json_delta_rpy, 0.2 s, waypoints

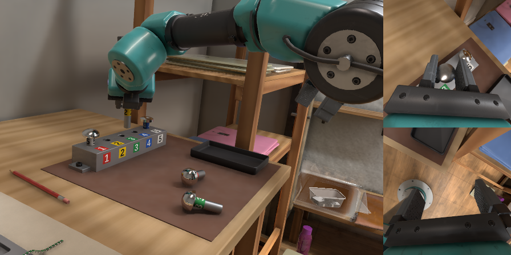R 547 -237 153, 37 13 -92, 58 -81 11, 94. L 933 -31 123, 54 -60 -59, -75 -66 -1, 34. Camera 457 582 281, 43 -87 -26, -88 -47 11

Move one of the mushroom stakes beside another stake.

{"right": {"position": {"x": -0.1, "y": -0.1, "z": 0.2}}, "left": {"position": {"x": 0.6, "y": 40.7, "z": 1.0}, "rotation": {"roll": 0.0, "pitch": 0.0, "yaw": -1.5}, "grip": 0.00}}
